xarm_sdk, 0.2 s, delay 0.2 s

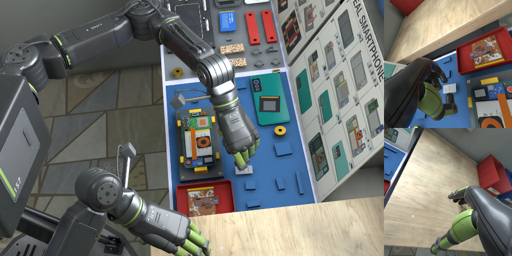R 491 -155 175, 0 0 -100, 100 0 0, 96, tips 15 -12 123, 21 106 124, 4 106 125, -13 107 122, -28 104 102. L 551 147 38, 1 0 -100, -59 81 -1, 12, tips 17 -28 106, 17 -67 108, 6 -43 74, -10 -40 66, -22 -39 60. Base. Camera 740 -680 1264, -20 58 -79, 97 20 -9
right.set_servo_cartesian([491.2, -154.8, 174.7, -180.0, 0.2, 89.9])
right.set_gripper_position(850)
right.move_thumb(14.9, -12.0, 123.1)
right.move_index(21.1, 105.6, 124.2)
right.move_middle(3.9, 106.3, 125.3)
right.move_ring(-12.5, 106.7, 121.6)
right.move_little(-28.2, 104.4, 102.2)
left.set_servo_cartesian([551.1, 146.7, 37.8, -179.4, 0.3, -144.0])
left.set_gripper_position(109)
left.move_thumb(17.2, -27.7, 106.2)
left.move_index(17.3, -66.6, 107.7)
left.move_middle(6.4, -43.3, 74.1)
left.move_ring(-9.7, -39.8, 65.7)
left.move_little(-21.7, -39.5, 59.8)
base.move(0.0, 0.0, 0.0)

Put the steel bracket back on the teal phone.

right.set_servo_cartesian([491.2, -155.0, 174.6, -180.0, 0.3, 90.0])
left.set_servo_cartesian([562.5, 141.1, 14.9, -179.4, -0.1, -163.9])
left.set_gripper_position(110)
left.move_thumb(17.2, -27.1, 106.8)
left.move_index(16.9, -67.1, 108.0)
left.move_middle(6.4, -43.3, 74.2)
left.move_ring(-9.7, -39.7, 65.7)
left.move_little(-21.6, -39.5, 59.9)
base.move(0.1, 0.2, 0.0)
